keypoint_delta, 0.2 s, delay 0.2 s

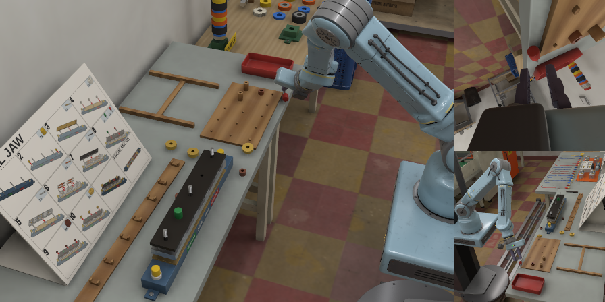R 191 963 1365, -22 76 61, -94 -34 8, 24. Base. Camera 1003, 0 66 75, 100 0 0

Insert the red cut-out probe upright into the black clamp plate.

R499506501498500499498500498 B500500500
